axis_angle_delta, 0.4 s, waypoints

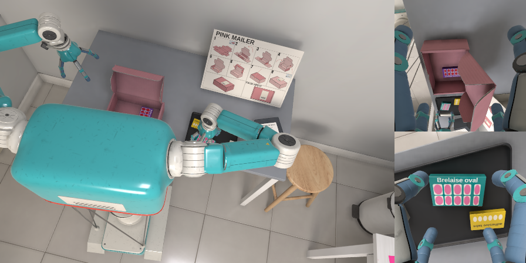R 262 -338 80, 1 0 -100, 91 42 1, 94, tips 0 -54 123, 54 0 123, 0 54 123, -54 0 123. L 393 197 285, 6 -19 -98, 78 63 -7, 126, tips 0 72 123, 73 0 123, 0 -73 123, -73 0 123. Base. Camera -271 -241 1256, 43 -5 -90, 11 -99 10

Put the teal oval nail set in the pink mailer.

right position: 0.3 -0.1 -1.6; rotation: -0.35 0.29 0.89 0.2; gripper: 8.7; thumb: 0.0 0.5 0.0; index: -0.6 0.0 0.0; middle: 0.0 -0.6 0.0; ring: 0.6 0.0 0.0
left position: 0.0 0.1 0.0; rotation: 0.05 -0.47 0.88 0.2; index: -0.1 0.0 0.0; middle: 0.0 0.1 0.0; ring: 0.0 0.0 0.0
